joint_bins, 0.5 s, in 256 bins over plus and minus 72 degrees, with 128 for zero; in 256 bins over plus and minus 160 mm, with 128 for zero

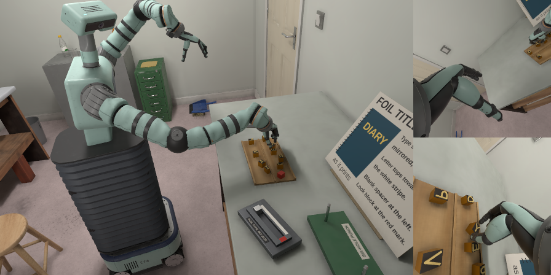R joints 56 48 -23 57 85 -71 -16, 674 -373 888, 12 -17 -98, 82 58 0, 15, tips 13 20 105, 13 60 105, 6 36 62. L joints 133 37 -83 94 123 -101 117, 465 -53 1191, 0 0 -100, -100 0 0, 81, tips 13 10 103, 18 -89 104, 3 -90 105. Torso joints 233. Base. Camera 219 -1188 1554, 18 81 -56, 95 -28 -10

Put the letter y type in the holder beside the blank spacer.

128 127 128 126 128 129 125 20 128 133 128 128 124 128 128 128 128 128 128 128 128 128 128 128 255 128 128 128 128 128 128 128 128 128 128 128 128 128
